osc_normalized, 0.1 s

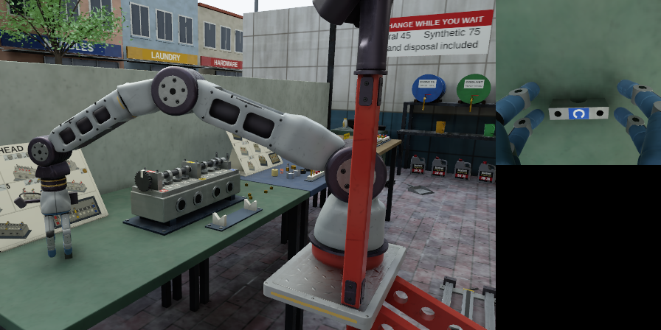R 972 284 33, 0 0 -100, 87 -49 0, 88, tips 18 -52 147, 18 53 147, -18 52 147, -18 -51 147. Base. Camera 63 796 441, 52 -83 -20, -85 -53 2

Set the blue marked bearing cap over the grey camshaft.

[0.002, -0.003, -0.008, 0.000, 0.000, 0.000, -0.12, 0.000, 0.022, 0.000, 0.000, -0.023, 0.000, 0.000, -0.020, 0.000, 0.000, 0.018, 0.000, 0.000, 0.000, 0.000]
